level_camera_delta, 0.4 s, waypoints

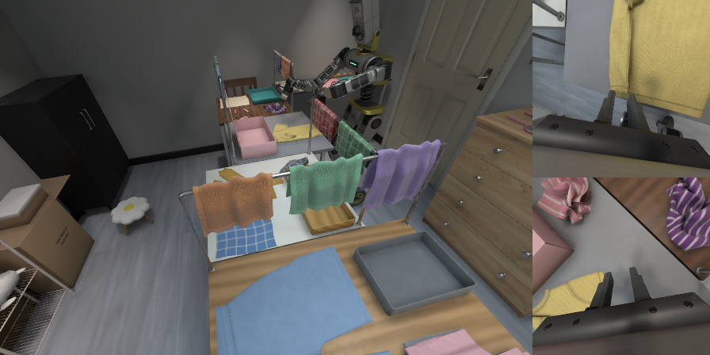R 70 681 1681, -38 91 14, 34 0 94, 30. L 328 730 1474, -11 90 -43, -16 41 90, 22. Base. Camera 1583, -4 64 77, 100 6 0

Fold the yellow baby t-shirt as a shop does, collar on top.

R500500500 L480471479523510512500
